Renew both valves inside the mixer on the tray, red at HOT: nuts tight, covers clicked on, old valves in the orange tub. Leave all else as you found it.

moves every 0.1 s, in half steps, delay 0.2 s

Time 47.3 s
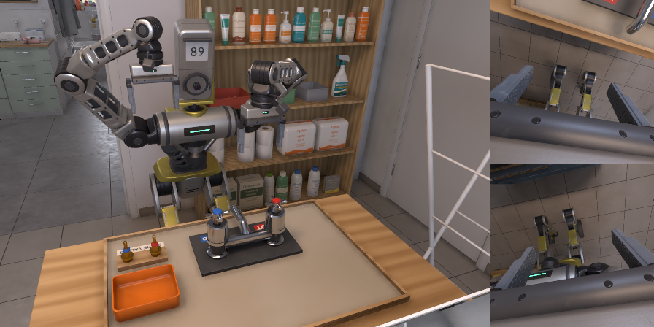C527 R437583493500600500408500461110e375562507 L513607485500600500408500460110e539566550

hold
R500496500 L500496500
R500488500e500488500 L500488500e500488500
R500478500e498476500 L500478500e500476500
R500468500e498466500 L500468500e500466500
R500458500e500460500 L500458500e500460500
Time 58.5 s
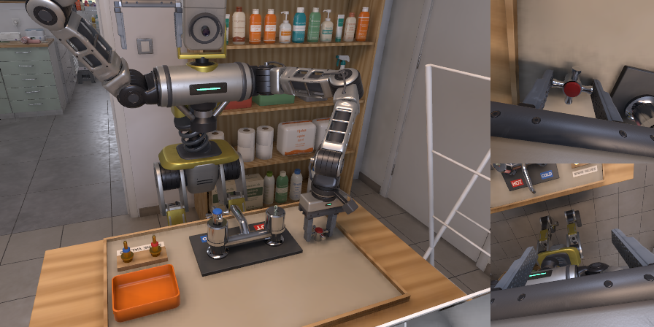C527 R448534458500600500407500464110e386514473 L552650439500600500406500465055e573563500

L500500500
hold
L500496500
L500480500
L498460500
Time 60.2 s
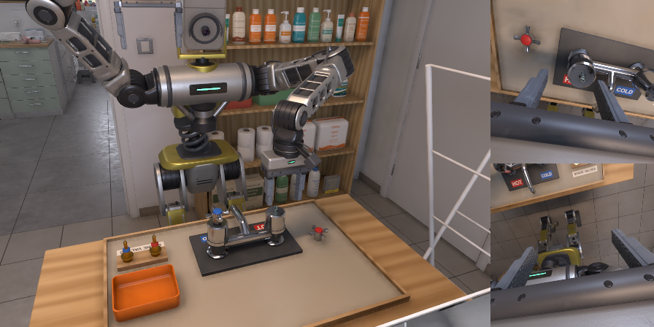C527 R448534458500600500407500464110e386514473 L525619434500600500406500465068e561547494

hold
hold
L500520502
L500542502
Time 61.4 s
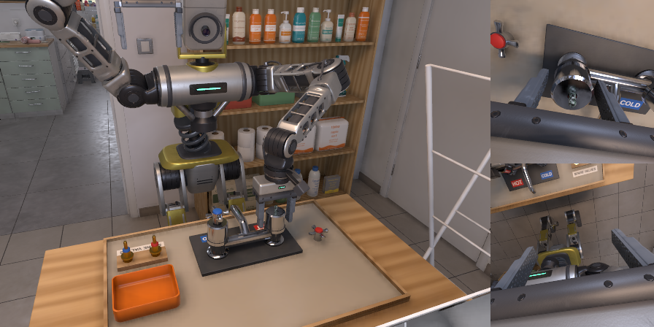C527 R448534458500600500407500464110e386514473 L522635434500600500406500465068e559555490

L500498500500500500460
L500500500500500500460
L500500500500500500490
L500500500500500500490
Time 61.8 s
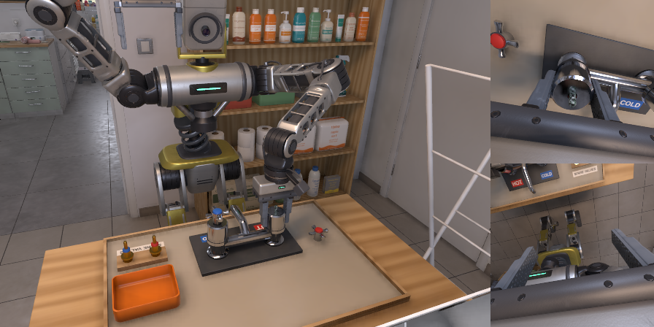C527 R448534458500600500407500464110e386514473 L522635434500600500406500465049e559555490

L500500500500500500490
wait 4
L500486500
L500470500
L500438500
L504424498
L529436486
L554466476
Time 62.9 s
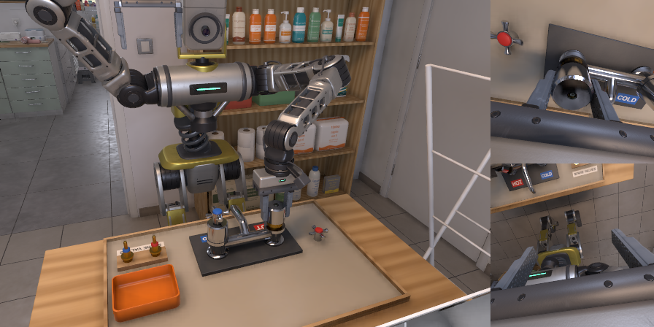C527 R448534458500600500407500464110e386514473 L522628434500600500406500465049e559552491

L568516471
L570560470
L568582471e503548488
L564584471
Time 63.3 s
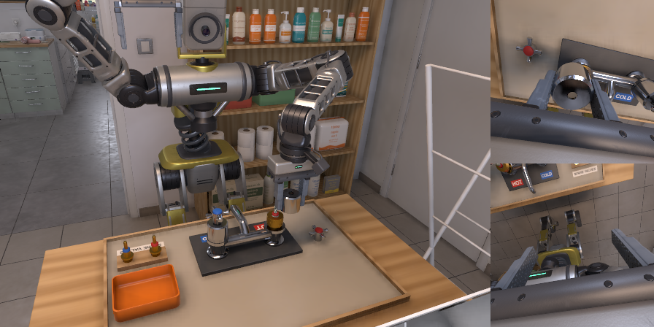C527 R448534458500600500407500464110e386514473 L532621429500600500406500465049e562551493

L558584473
L550580478
L531562488
L510542495
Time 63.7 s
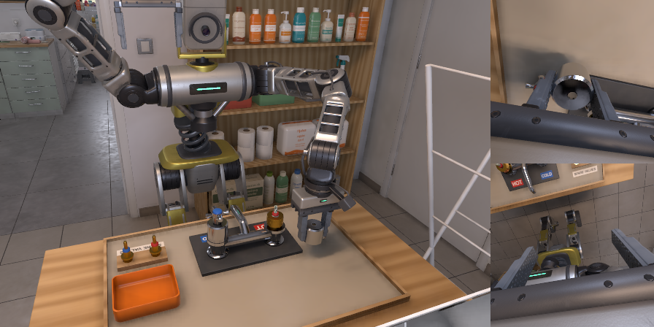C527 R448534458500600500407500464110e386513473 L544637424500600501406500465049e561563490

L500520500
L498506500
hold
hold
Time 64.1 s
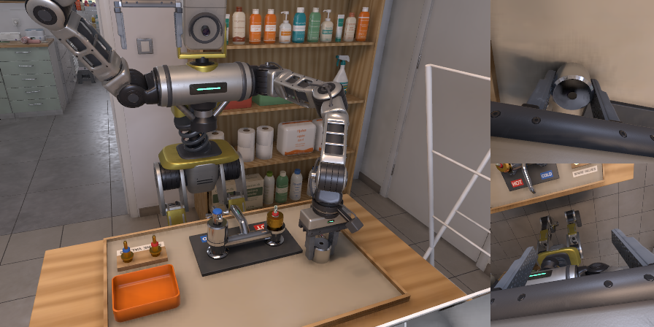C527 R448534458500600500407500464110e386513473 L550650421500600500406500465049e560570489

L500502500500500500519
hold
hold
hold
L500488500
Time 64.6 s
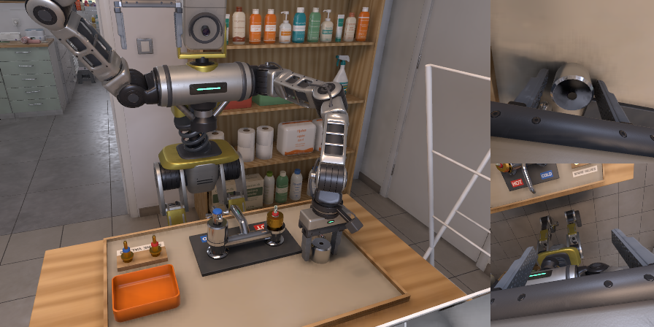C527 R448534458500600500407500464110e386513473 L550650421500600500406500465068e560571488

L500470500
L498448500
L492428503
L477422510500502500496
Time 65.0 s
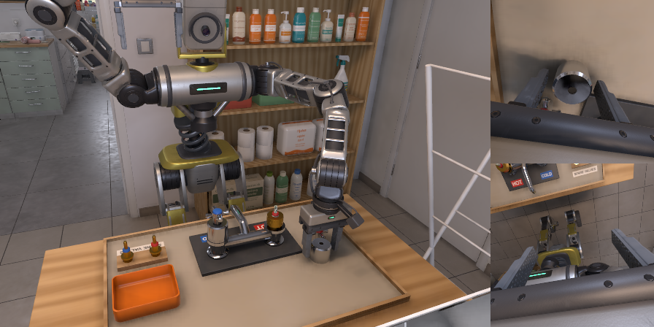C527 R448534458500600500407500464110e386513473 L550646421500600500406500465068e560569489

L455428520500508500500
L442438527502510500497e499448510
L434444529502510500500
L430452530500510500497
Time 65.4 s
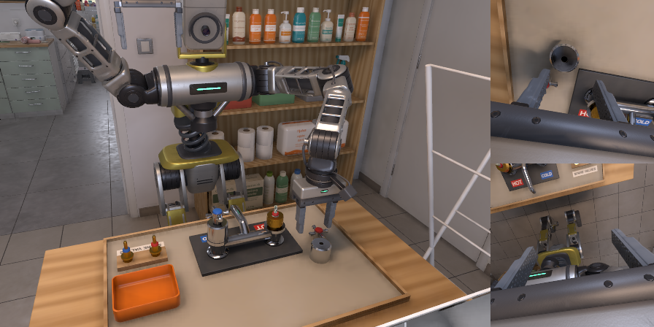C527 R448534458500600500407500464110e386513473 L543630424500600500405500469061e563559492

L426462532500512502500
L434474529502510502500
L450486522500508500500
L469494512500506500500
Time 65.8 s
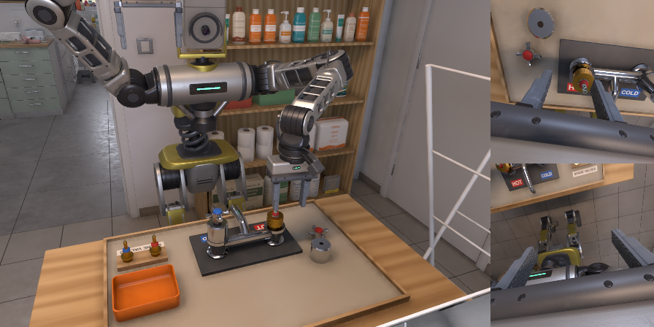C527 R448534458500600500407500464110e386513473 L528620431500600500403500477058e561550493

hold
L498500500500500502497
L500502500500500500497
hold
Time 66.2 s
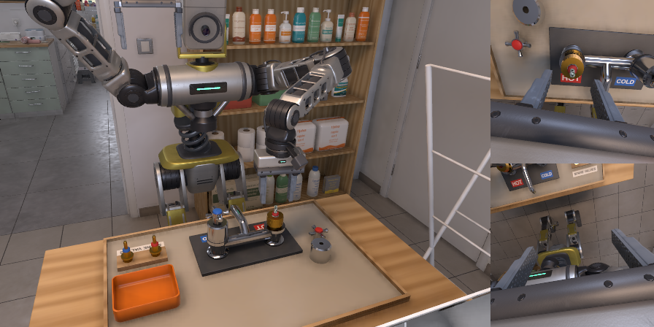C527 R448534458500600500407500464110e386513473 L522619434500600500402500480058e560548493

hold
hold
L500520500
L500540500
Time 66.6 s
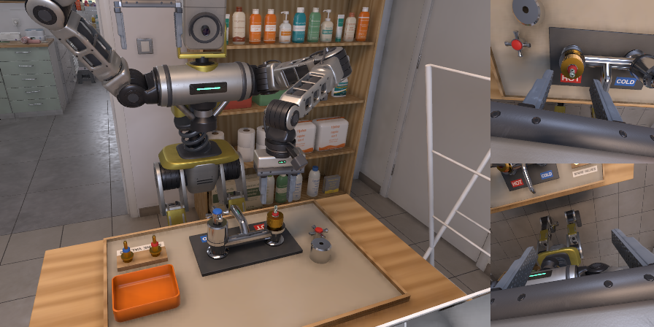C527 R448534458500600500407500464110e386513473 L522619434500600500402500480055e560548493

L500556500
L500560500e497524490
L500550500e497522492
L500534500e498516494
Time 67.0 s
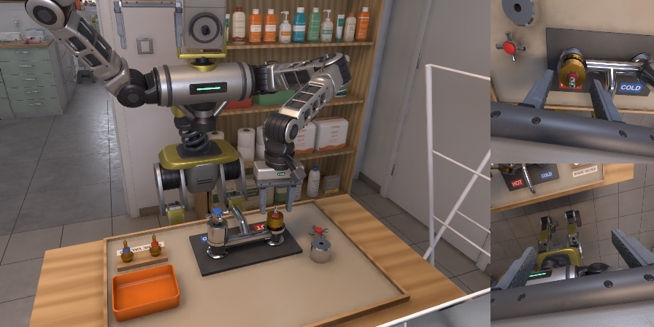C527 R448534458500600500407500464110e386513473 L522626434500600500402500480055e560552492

L500518500e500508498
Le500500500
L500500500
L500498500500500502460
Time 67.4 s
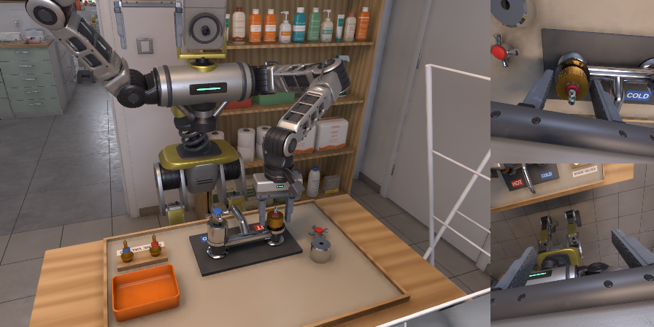C527 R448534458500600500407500464110e386514473 L522635434500600500402500480055e559555490

L500500500500500500460
L502500500500500500460
L500500500500500500490
L500500500500500500490
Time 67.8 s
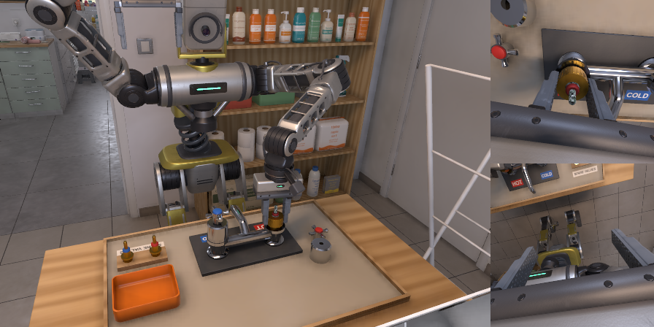C527 R448534458500600500407500464110e386513473 L522634434500600500402500480040e559555490

L500500500500500500490
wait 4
L500500500500470500500
L500500500500440500500
L500500500500416500500
L500500500500402500500e490482499
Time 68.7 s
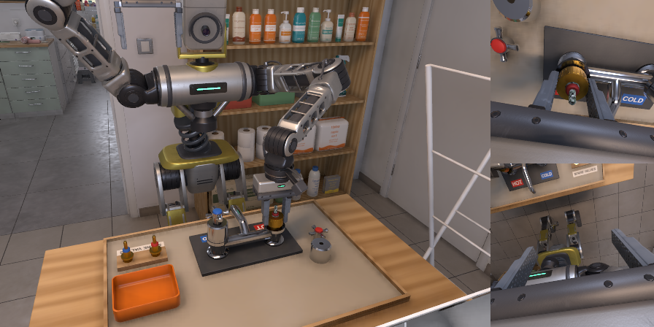C527 R448534458500600500407500464110e386513473 L522634434500600500406500466040e559555490

L500500500500394500500
L500500500500392500500
L500500500500392500500
L502500500500392500500
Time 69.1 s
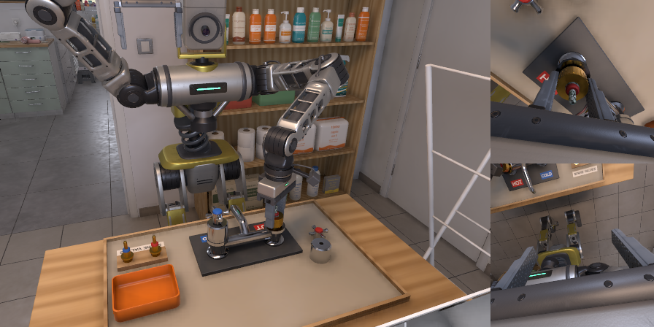C527 R448534458500600500407500464110e386513473 L522634434500600500454500411040e557552490

L502500502500390500500
L502500502502390500500e494494498
L500500502502392500500e500502500
L500500502502392500500e502504500
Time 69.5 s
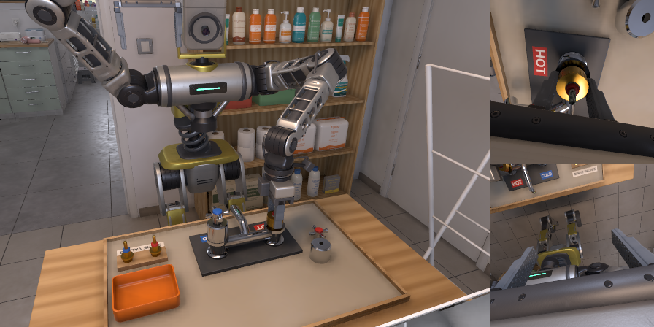C527 R448534458500600500407500464110e386513473 L522634433500600500534500406040e556549490

L500500502502392500500
L500500502502392500500e502504500
L500500502502392500500
L500500502500392500500e502502500
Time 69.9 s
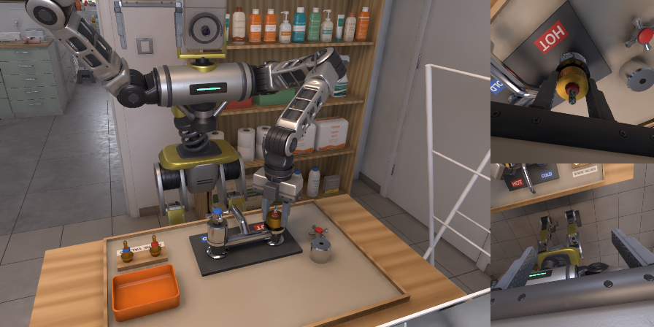C527 R448534458500600500407500464110e386513473 L522634433500600500592500460040e555549490

L500500502500390500500
L500500502500390500500e500500500
L500500502502392500500
L498500502500392500500e500500500
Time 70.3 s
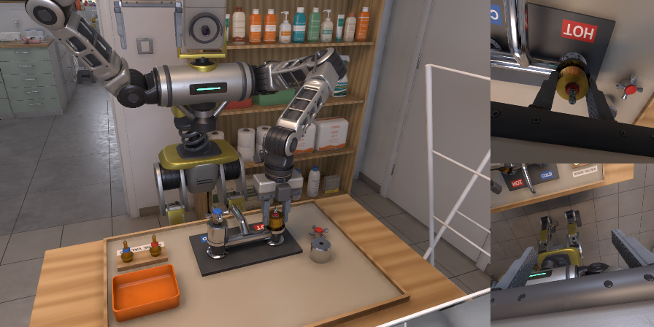C527 R448534458500600500407500464110e386513473 L522634433500600500591500540040e555549490

L498500502500392500500e504506500
L498500502500392500500
L498500502500392500500e502502500
L498500502500396500500
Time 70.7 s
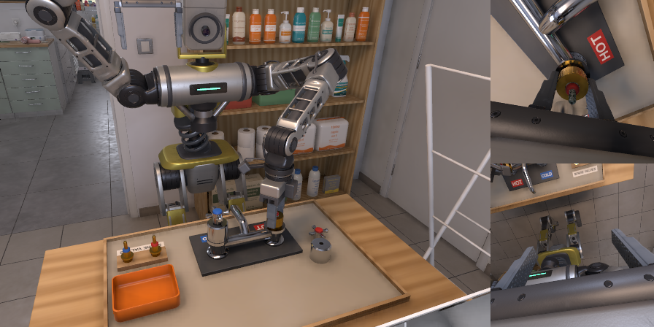C527 R448534458500600500407500464110e386514473 L522634433500600500533500594040e556549490

L498500502500412500500
L498500500500432500500
L498500500500462500500
hold
